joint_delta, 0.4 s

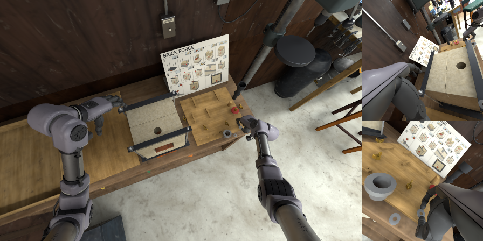R joints 19 14 51 41 -42 -45, 533 -367 18, 0 0 -100, 94 35 0, 7, tips 15 29 108, 22 60 109, 5 44 66, -12 41 59, -27 37 54. L joints 9 20 131 36 -100 -8, 451 271 361, 0 0 -100, -86 50 0, 96, tips 15 25 117, 27 -118 116, 5 -119 117, -17 -119 114, -42 -113 95. Torso joints 786. Base. Head 0 68. Camera 216 0 934, 37 0 -93, 0 -100 0

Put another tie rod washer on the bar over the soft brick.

R451525717447360616493t501504499i500497498m500501498r500500500l500501499 Lt500500500i500499499m500499501r500500500l500498499 B500500500
